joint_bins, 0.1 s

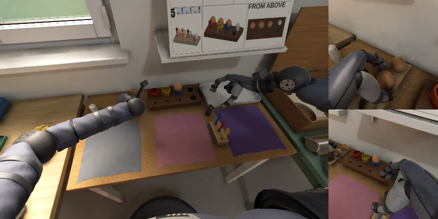R joints 0 83 -6 121 -96 40 -146, 470 -291 193, 2 48 -88, 99 8 7, 66, tips 15 6 124, 24 87 125, 6 87 125, -10 40 66, -21 39 60. L joints 57 17 -84 82 6 -82 139, 652 61 37, 51 -26 -82, -57 -81 -10, 56, tips 15 -11 124, 24 -83 126, 6 -82 125, -10 -40 66, -21 -39 60. Torso joints 665. Base. Head -10 52. Camera 124 -13 609, 61 -11 -79, -17 -98 0

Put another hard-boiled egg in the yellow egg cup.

128 128 128 128 128 128 128 173 128 128 128 128 128 128 128 128 128 128 128 128 128 128 128 128 128 128 128 128 128 128 138 128 130 128 128 131 128 128 130 128 128 128 128 128 128 128 128 128 128 128 128 128
